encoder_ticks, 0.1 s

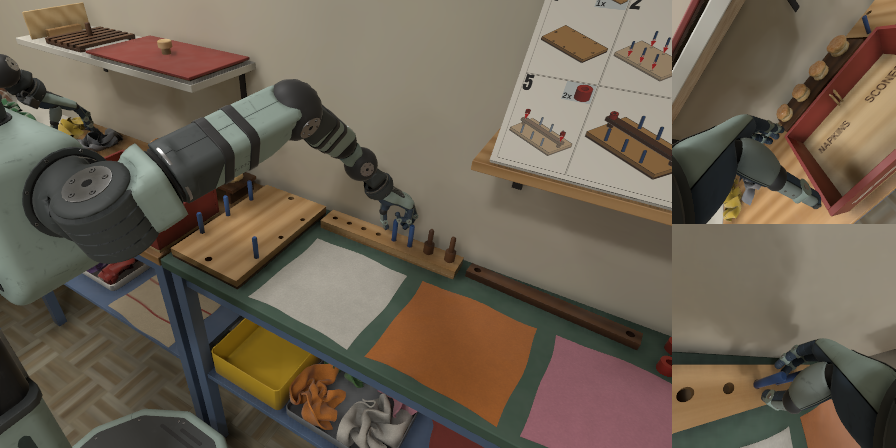R joints 107 16 20 64 40 -3 12, 648 -346 72, 0 0 -100, 71 -71 0, 31, tips 13 18 105, 20 60 105, 5 61 106, -8 34 56. L joints 147 9 -66 131 -57 1 -45, 361 422 208, 0 0 -100, -100 0 0, 81, tips 13 10 103, 18 -89 104, 3 -89 105, -11 -90 102. Torso joints 722. Base. Camera -165 -699 694, 69 44 -58, 55 -84 2
3266,2225,2274,2777,2504,2012,2182,31,13,18,105,20,60,105,5,61,106,-8,34,56,3721,2153,1292,3535,1397,2062,1532,81,13,10,103,18,-89,104,3,-89,105,-11,-90,102,722,0,0,2048

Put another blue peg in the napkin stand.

3253,2224,2274,2772,2498,2019,2186,31,12,17,105,20,60,105,6,62,106,-8,34,55,3720,2153,1292,3535,1397,2062,1532,81,13,10,103,18,-89,104,3,-89,105,-11,-90,102,722,0,0,2048
